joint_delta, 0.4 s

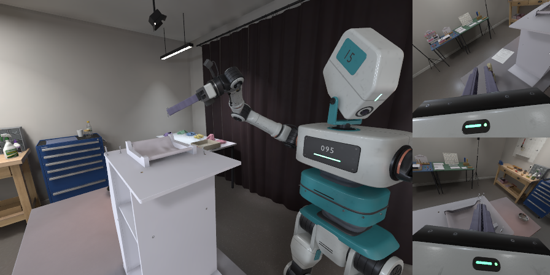R joints 120 28 -82 75 -126 85 57, 686 -223 664, 87 -24 -43, -26 -97 0, 2. L joints 123 87 -75 116 -89 76 14, 479 388 590, 86 -14 -48, -24 -96 -14, 18. Torso joints 401. Base. Camera 804 411 703, -36 -91 -22, -93 38 -3

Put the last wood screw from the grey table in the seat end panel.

R499504501503500498500498 L500496500499498502502500 B483499569
